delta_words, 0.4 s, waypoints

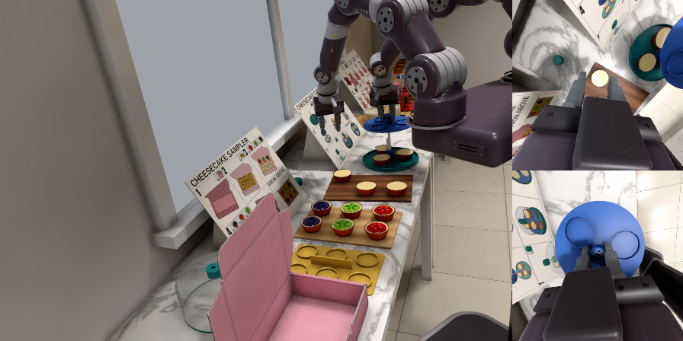R 401 509 1489, 16 94 31, 90 -1 -43, 28. L 177 482 1396, 1 94 33, 100 0 -2, 42. Base. Camera 686, -7 39 92, 98 17 0

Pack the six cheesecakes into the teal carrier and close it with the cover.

R left 1 down 20 near 3 ccw 1 close 13 L right 0 B500500500
